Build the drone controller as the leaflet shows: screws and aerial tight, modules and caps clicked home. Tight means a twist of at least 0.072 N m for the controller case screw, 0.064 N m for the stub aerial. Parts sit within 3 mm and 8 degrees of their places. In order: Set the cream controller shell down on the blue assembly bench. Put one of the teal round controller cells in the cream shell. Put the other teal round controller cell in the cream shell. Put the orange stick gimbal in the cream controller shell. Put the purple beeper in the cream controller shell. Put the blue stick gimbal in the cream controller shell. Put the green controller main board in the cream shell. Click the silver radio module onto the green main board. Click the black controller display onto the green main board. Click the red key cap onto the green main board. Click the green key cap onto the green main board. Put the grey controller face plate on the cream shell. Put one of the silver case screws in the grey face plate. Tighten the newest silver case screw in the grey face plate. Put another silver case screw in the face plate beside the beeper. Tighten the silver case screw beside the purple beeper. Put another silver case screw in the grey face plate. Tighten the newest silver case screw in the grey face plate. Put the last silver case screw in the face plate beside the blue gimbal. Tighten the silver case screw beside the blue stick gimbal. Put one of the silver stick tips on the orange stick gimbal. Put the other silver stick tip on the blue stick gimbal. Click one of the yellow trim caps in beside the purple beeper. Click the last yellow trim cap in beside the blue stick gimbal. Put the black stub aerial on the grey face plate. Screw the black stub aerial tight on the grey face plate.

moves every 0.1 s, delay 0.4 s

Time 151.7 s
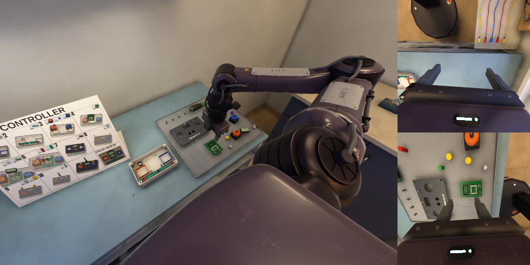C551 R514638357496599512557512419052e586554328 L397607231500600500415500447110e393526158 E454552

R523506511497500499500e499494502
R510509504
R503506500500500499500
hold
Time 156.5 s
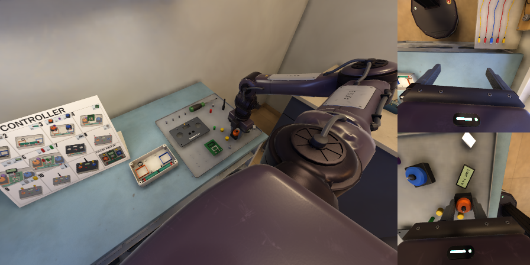C552 R544656371500600500560501420039e589552323 L397607231500600500415500447110e393526158 E454552

R442499473
R442499473
R443499473e459502529
R443499472500501500500e453501528
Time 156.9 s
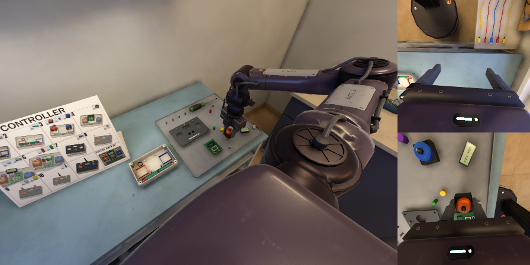C551 R530649365500600501560501420039e587552326 L397607231500600500415500447110e393526159 E454552

R443498473e449502525
R443499473e445503521
R442499473e441502517
R442499474 Le500498502
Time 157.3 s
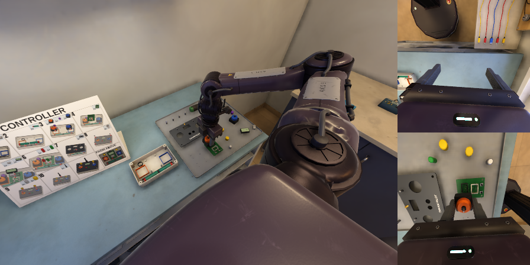C552 R505649353500600500560500420039e572554338 L397607231500600500415500447110e393526158 E454552

R442498473500501501500
R443499473e436499499
R444500473e438498494
R444499475
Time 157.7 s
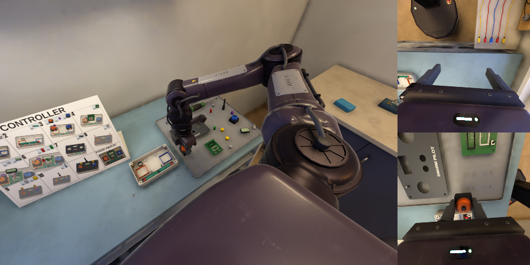C551 R479648342500600500559500419039e547554348 L398607231500600500415500447110e394526158 E454552

R452504477
R461508482
R479513490
R495513497
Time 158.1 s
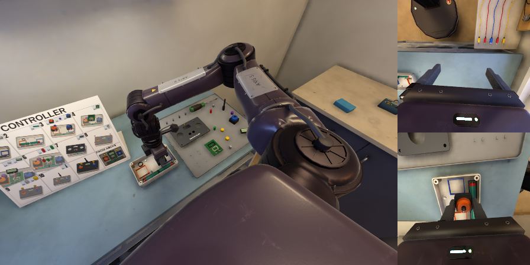C551 R453648330500600500558500419039e520553348 L398607230500600500415500447110e394525158 E454552

R502508501
hold
R502500500
hold
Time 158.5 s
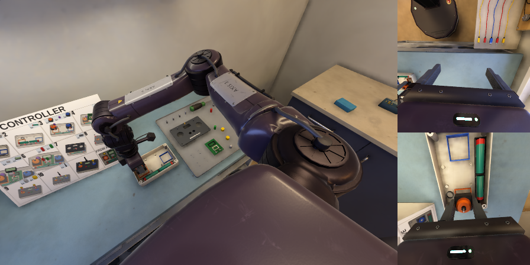C551 R436651322500600500558500419039e502556343 L398606231500600500415500447110e395525158 E454552

hold
hold
R502499500
R503499501
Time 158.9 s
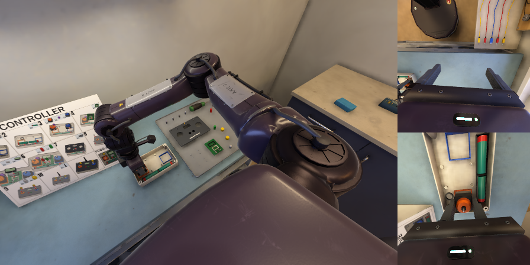C551 R436654322499600500558501419039e502558342 L398606230500600500415500447110e394525158 E454552

hold
hold
hold
R501503500
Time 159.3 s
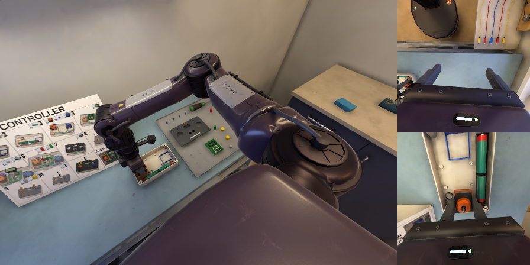C551 R436654322500600500558501419039e502558342 L398606230500600500415500447110e394525158 E454552

R500507500
R501509500
R502507500
R502504500
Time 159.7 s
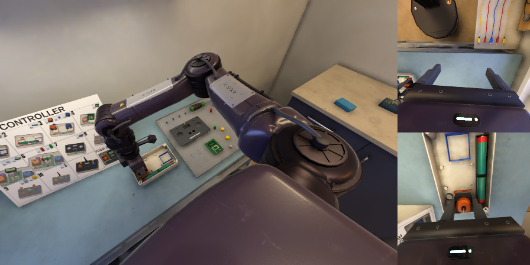C551 R436654323500600500558501419039e502557342 L398606230500600500415500447110e394525158 E454552

hold
hold
hold
hold
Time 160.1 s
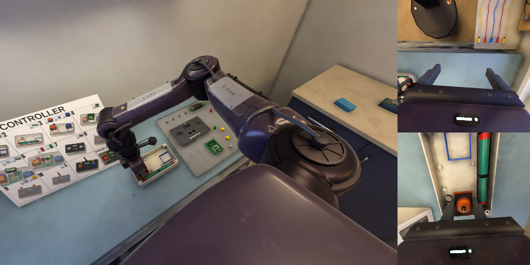C551 R436657323500600500558501419039e502559342 L398606230500600500415500447110e394525158 E454552

hold
R501500500500500500510
R501500500500500500507
hold
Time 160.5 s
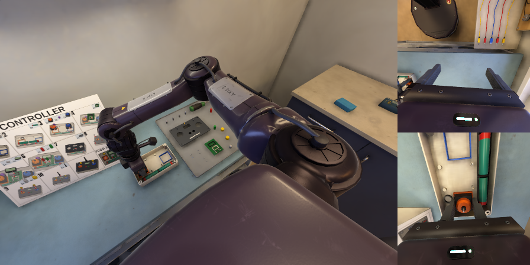C551 R436657323499600500558501419039e502560342 L398606231500600500415500447110e394525158 E454552

hold
hold
hold
hold
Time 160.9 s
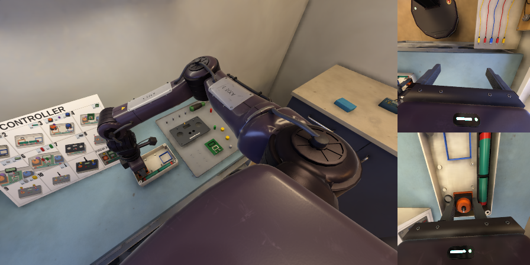C551 R436657323500600500558500419039e502560342 L398606231500600500415500447110e394525158 E454552

hold
hold
hold
hold
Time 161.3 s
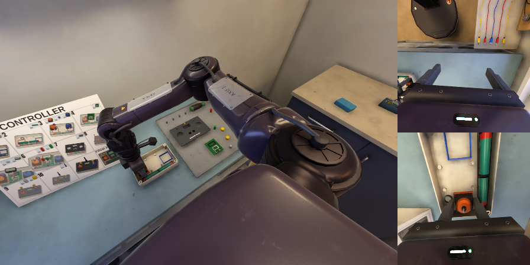C551 R436658323500600500558500419046e502560342 L398606230500600500415500447110e394525158 E454552

hold
hold
hold
R501489500
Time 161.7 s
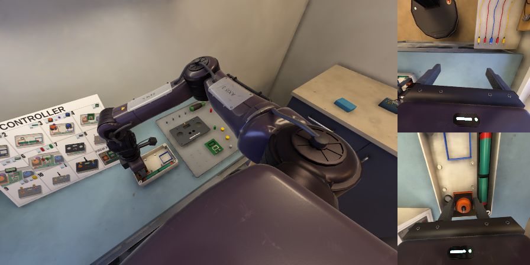C551 R436658323500600500558500419046e502560342 L398606230500600500415500447110e394525158 E454552

R503478501500501500500
R514471510500505500500e513480508
R526471520500509500481e525470511 Le499499502
R539481530500513500500e537478512
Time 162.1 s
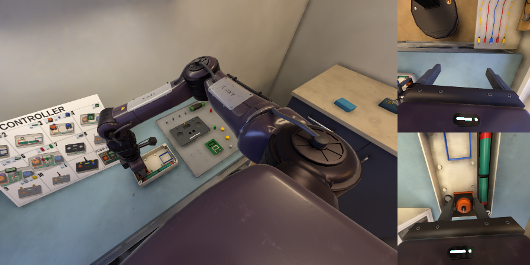C551 R436658323500600500558500419046e502560342 L398606230500600500415500447110e394525158 E454552

R546494536500516500500e545491512
R549501538499517500500
R549500539500517500500
R549500539500518500500
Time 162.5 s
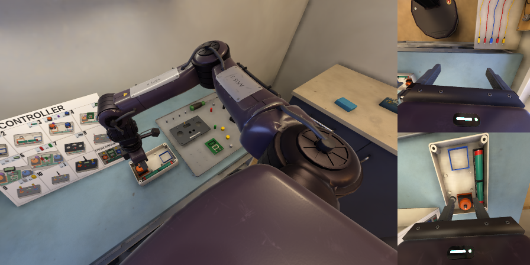C551 R442646327500600501552501415046e509550345 L398606230500600500415500447110e395525158 E454552

R548499538500518500500
R548499538500517500500
R548500538500517499500e537499494
R548500538500517499500e531499492
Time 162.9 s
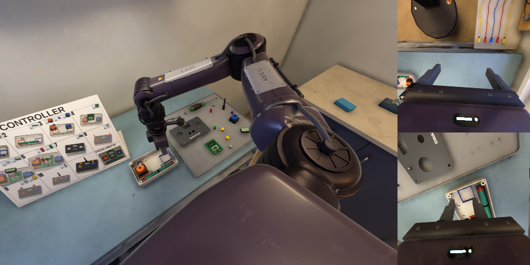C552 R462645344499600500529500404035e531549349 L398606230500600500415500447110e394525158 E454552

R547499539501517500500e531500491
R548499538500518500500
R548499538500518500500
R548500538500517499500
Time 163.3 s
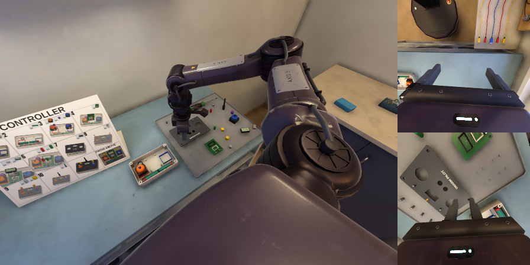C551 R483646361500600500502500400027e551550347 L398606230500600500415500447110e394526158 E454552

R548499537500517499500
R548499538501517500500
R547500537501517500500
R547499537500517499500
